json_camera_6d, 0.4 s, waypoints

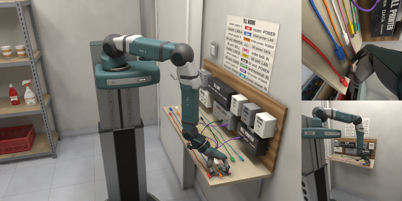R 315 340 1118, 12 97 -21, 99 -9 12, 1, tips 17 34 106, 18 57 108, 6 44 70. Base. Camera 1664, -3 -91 -41
{"arm": {"position": [0.315, 0.340, 1.118], "rotation": [-0.093, 0.225, 0.970, 0.989, -0.094, 0.116], "gripper": 0.001, "thumb": [0.017, 0.034, 0.106], "index": [0.018, 0.057, 0.108], "middle": [0.006, 0.044, 0.070]}, "base": [0.000, 0.000, 0.000]}

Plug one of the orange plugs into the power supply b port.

{"arm": {"position": [0.313, 0.342, 1.120], "rotation": [0.013, 0.050, 0.999, 0.999, -0.036, -0.011], "gripper": 0.001, "thumb": [0.017, 0.035, 0.105], "index": [0.018, 0.054, 0.107], "middle": [0.006, 0.044, 0.070]}, "base": [0.000, 0.000, 0.000]}
